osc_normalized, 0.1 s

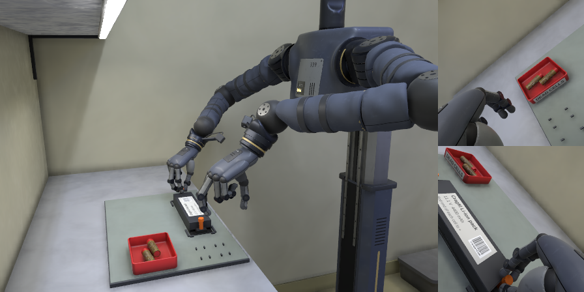R 469 -187 59, 6 7 -100, 91 41 8, 7, tips 15 35 124, 24 55 126, 7 58 125, -10 43 56, -22 42 51. L 463 224 155, 0 0 -100, -100 1 0, 70, tips 15 -4 124, 24 -89 126, 7 -89 125, -10 -40 66, -21 -39 60. Base. Camera 716 955 477, -30 -92 -23, -95 31 -1

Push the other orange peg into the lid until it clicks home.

[0.000, 0.000, 0.000, 0.000, 0.000, 0.000, 0.77, -0.001, -0.012, 0.000, -0.004, 0.008, 0.000, 0.001, 0.009, 0.000, 0.000, 0.000, 0.000, 0.000, 0.000, 0.000, 0.000, 0.000, 0.000, 0.000, 0.000, 0.000, -0.46, 0.000, 0.000, 0.000, 0.000, 0.000, 0.000, 0.000, 0.000, 0.000, 0.000, 0.000, 0.000, 0.000, 0.000, 0.000, 0.000, 0.000, 0.000]
